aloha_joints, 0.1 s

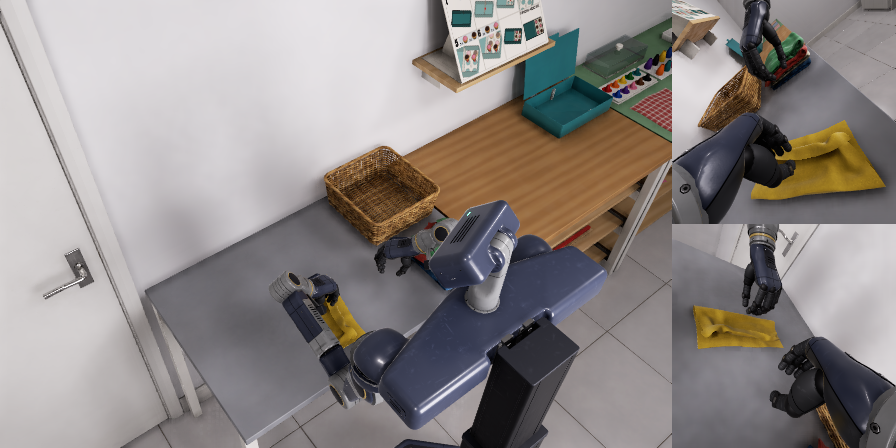R joints 32 13 -24 110 37 -87 -38, 462 -159 928, 11 9 -99, 74 65 15, 34, tips 15 22 124, 21 71 125, 4 71 125, -12 72 122, -28 74 109. L joints -10 30 10 78 38 -98 -72, 497 48 887, 2 -11 -99, -14 98 -11, 13, tips 16 -33 123, 21 -60 125, 4 -61 125, -12 -63 121, -28 -65 109. Torso joints 617. Base. Camera -398 676 2389, 55 -41 -73, -60 -80 0
[-0.183, 0.532, 0.181, 1.364, 0.660, -1.710, -1.260, 0.14, 0.016, -0.033, 0.123, 0.021, -0.060, 0.125, 0.004, -0.061, 0.125, -0.012, -0.063, 0.121, -0.028, -0.065, 0.109, 0.562, 0.230, -0.426, 1.921, 0.651, -1.523, -0.663, 0.35, 0.015, 0.022, 0.124, 0.021, 0.071, 0.125, 0.004, 0.071, 0.125, -0.012, 0.072, 0.122, -0.028, 0.074, 0.109, 0.617, 0.000, 0.000, 0.000]

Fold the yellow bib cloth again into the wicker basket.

[-0.164, 0.499, 0.177, 1.393, 0.699, -1.772, -1.331, 0.16, 0.015, -0.032, 0.124, 0.021, -0.063, 0.125, 0.004, -0.062, 0.125, -0.012, -0.063, 0.122, -0.028, -0.065, 0.110, 0.565, 0.232, -0.418, 1.920, 0.648, -1.512, -0.650, 0.35, 0.015, 0.022, 0.124, 0.021, 0.071, 0.125, 0.004, 0.071, 0.125, -0.012, 0.071, 0.122, -0.028, 0.074, 0.109, 0.617, 0.000, 0.000, 0.000]
